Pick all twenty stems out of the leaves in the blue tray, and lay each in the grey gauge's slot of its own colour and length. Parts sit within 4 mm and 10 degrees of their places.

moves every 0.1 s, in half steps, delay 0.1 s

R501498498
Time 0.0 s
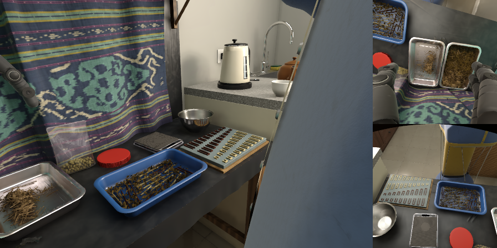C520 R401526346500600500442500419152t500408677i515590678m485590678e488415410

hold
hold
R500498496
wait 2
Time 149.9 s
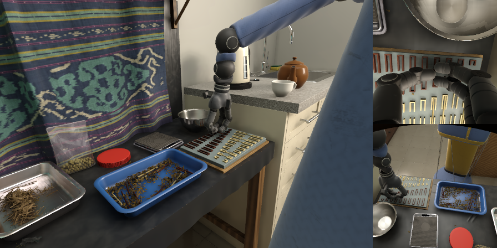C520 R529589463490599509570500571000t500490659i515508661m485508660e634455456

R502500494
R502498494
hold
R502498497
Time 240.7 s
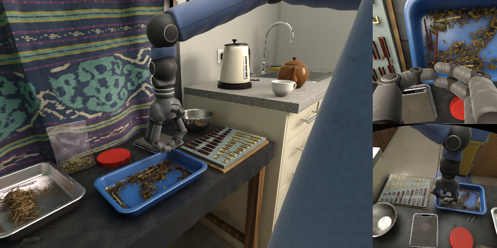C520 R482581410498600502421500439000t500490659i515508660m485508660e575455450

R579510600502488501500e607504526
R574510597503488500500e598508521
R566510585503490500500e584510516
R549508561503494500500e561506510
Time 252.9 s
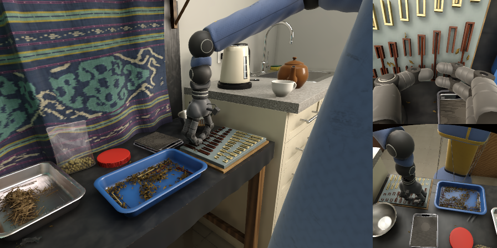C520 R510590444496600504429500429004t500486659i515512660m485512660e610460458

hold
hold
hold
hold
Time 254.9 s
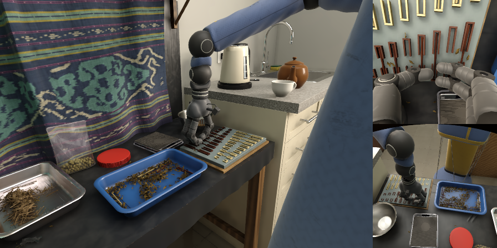C520 R510590444496600504429500429004t500486659i515512660m485512660e610460458

R491468488500498500500
R468464462497494498500e463478492
R445470434495492493500e426480488
R427474415493488489500e398486484
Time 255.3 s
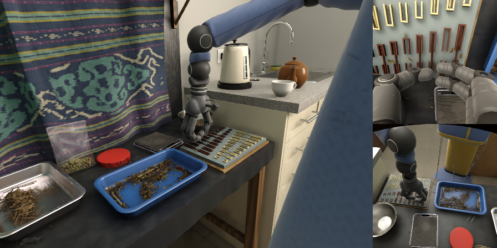C520 R507586441496600503431500428004t500486659i515512660m485512660e607457457

R419480406492486491500e388492478
R417486402492486491500e386496474
R418494400492486491500e381502467
R418502400493486489500
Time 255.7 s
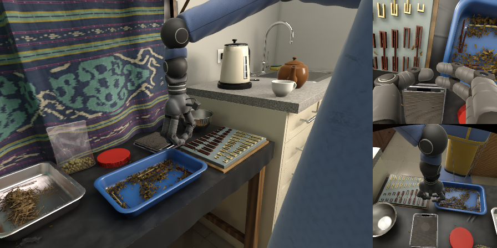C520 R491582422503600498438500422004t500486659i515512660m485512660e584454452

R417508402493488489500
R422512408493488489500
R433514420493488492500e402518456
R450510438495492493500
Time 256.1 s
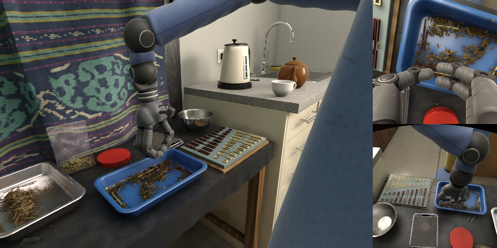C520 R474584402511599493445501416004t500486659i515512660m485512660e558456443

R468504460497496498500
R486502479498498499500
R495500493
hold
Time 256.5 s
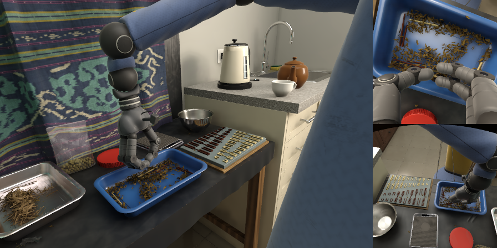C520 R467586393515598491449500414004t500486659i515512660m485512660e547458438

hold
hold
hold
hold
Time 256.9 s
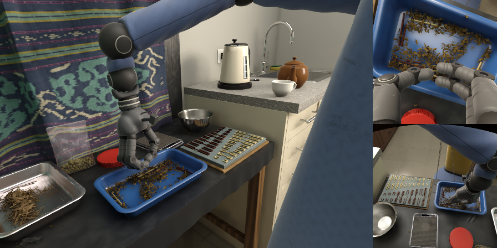C520 R466586393515598491449500414004t500486659i515512660m485512660e546458437

hold
hold
hold
hold
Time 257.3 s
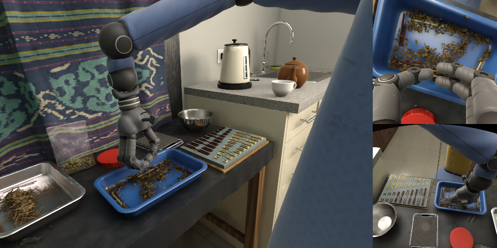C520 R466586393515598491449500414004t500486659i515512660m485512660e546458437

hold
hold
hold
hold
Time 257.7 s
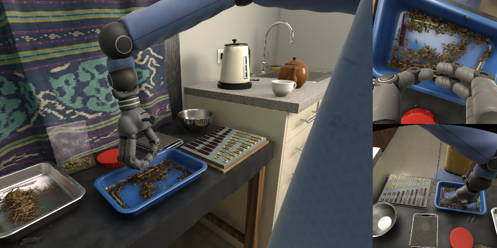C520 R466586393515598491449500414004t500486659i515512660m485512660e547458437

hold
hold
hold
hold
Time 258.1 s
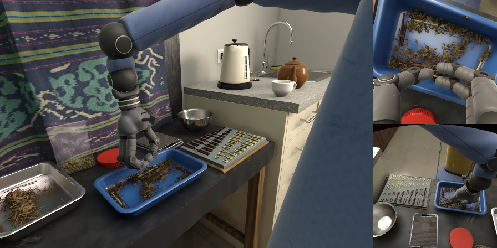C520 R466586393515598491449500414004t500486659i515512660m485512660e547458437

hold
hold
hold
hold
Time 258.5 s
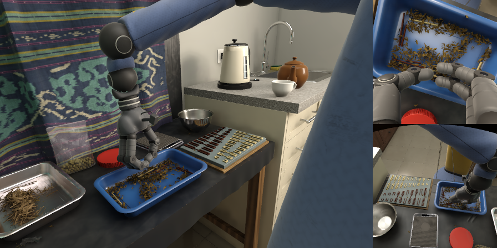C520 R466586393515598491449500414004t500486659i515512660m485512660e547458437

hold
hold
hold
hold
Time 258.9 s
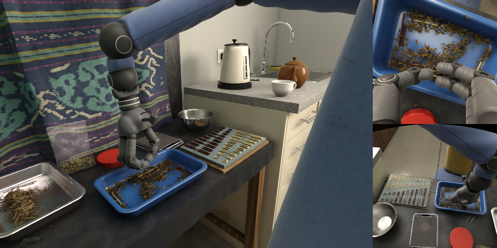C520 R466586393515598491449500414004t500486659i515512660m485512660e547458437

hold
hold
hold
hold
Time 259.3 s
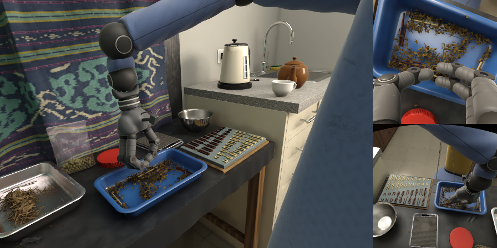C520 R466586393515598491449500414004t500486659i515512660m485512660e547458437

hold
hold
hold
hold
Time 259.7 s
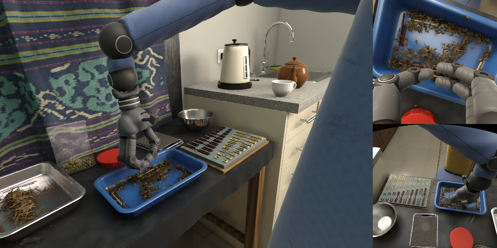C520 R466586393515598491449500414004t500486659i515512660m485512660e547458437

hold
hold
hold
hold
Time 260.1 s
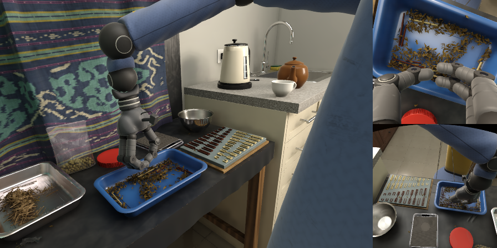C520 R466586393515598491449500414004t500486659i515512660m485512660e547458437

hold
hold
hold
hold
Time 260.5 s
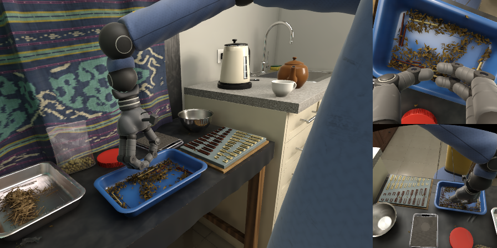C520 R466586393515598491449500414004t500486659i515512660m485512660e547458437

hold
hold
hold
hold
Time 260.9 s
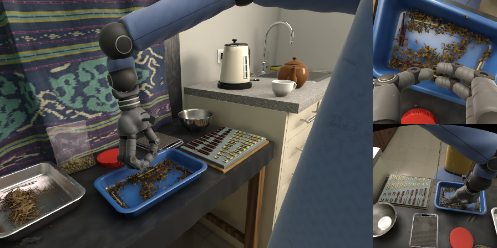C520 R466586393515598491449500414004t500486659i515512660m485512660e547458437

hold
hold
hold
hold
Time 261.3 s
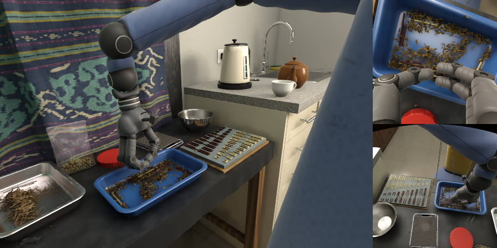C520 R466586393515598491449500414004t500486659i515512660m485512660e547458437

R500508497
R500522497
R500536497
R500542497
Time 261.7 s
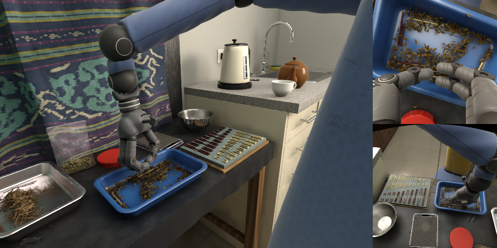C520 R466588393515598491449500414004t500486659i515512660m485512660e546460438

R500534497500500503500
R500522497
R501512498
R500506497
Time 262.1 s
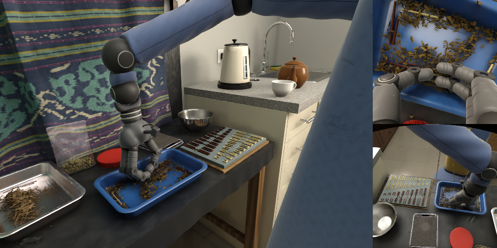C520 R466595393514599491449500414004t500486659i515512660m485512660e545465439

R498502496
Rm500501501
R500500490
R499500482
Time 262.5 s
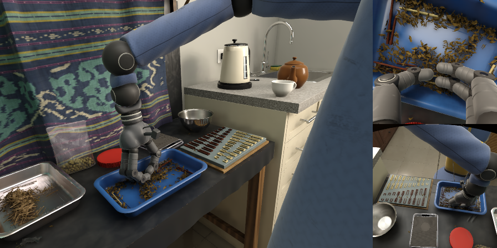C520 R466596392514599491449500414004t500486659i515512660m485512659e545466439

R497500472
R496500463t500500499m500502502
R497500459e480500487
R497500459e478500486
